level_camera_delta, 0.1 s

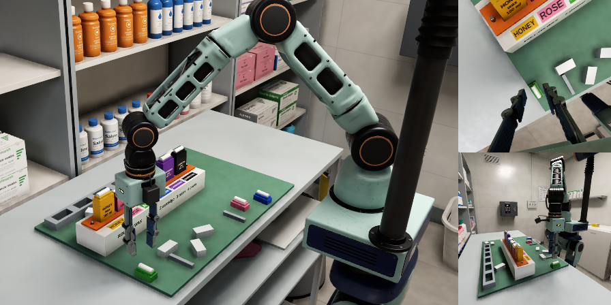R -156 747 1035, 0 100 1, 75 -1 66, 41. Base. Camera 847, 3 44 90, 100 -6 0

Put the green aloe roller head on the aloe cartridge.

R510516488500484500500 B500500500
